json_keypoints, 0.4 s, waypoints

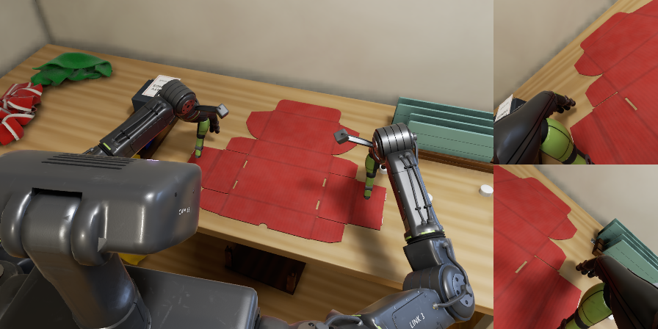R 606 -330 864, -8 2 -100, 99 -13 -8, 96, tips 15 -12 123, 21 106 124, 4 106 125, -13 107 122, -28 104 102. L 669 108 862, -8 1 -100, -99 13 8, 96, tips 15 12 123, 21 -106 124, 4 -106 125, -13 -107 122, -28 -104 102. Base. Camera -136 -185 1618, 69 16 -71, 20 -98 -2
{"right": {"points": [615.6, -332.0, 983.2, 549.1, -322.3, 868.1, 663.7, -337.4, 859.0], "thumb": [15.0, -12.1, 123.1], "index": [21.1, 105.7, 124.2], "middle": [4.0, 106.4, 125.3], "ring": [-12.5, 106.7, 121.6], "little": [-28.2, 104.4, 102.2]}, "left": {"points": [678.6, 106.7, 982.0, 611.4, 115.4, 867.1, 726.0, 100.0, 857.6], "thumb": [15.1, 12.0, 123.1], "index": [21.1, -105.7, 124.2], "middle": [4.0, -106.2, 125.3], "ring": [-12.5, -106.9, 121.5], "little": [-28.1, -104.4, 102.2]}, "base": [0.0, 0.0, 0.000]}

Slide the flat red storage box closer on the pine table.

{"right": {"points": [612.9, -333.8, 956.6, 546.4, -324.0, 841.5, 661.1, -339.1, 832.4], "thumb": [14.9, -12.0, 123.1], "index": [21.1, 105.6, 124.3], "ring": [-12.6, 106.7, 121.6], "little": [-28.2, 104.3, 102.2]}, "left": {"points": [679.0, 105.9, 957.4, 611.8, 114.6, 842.6, 726.4, 99.2, 833.0]}, "base": [-0.2, 0.1, 0.000]}
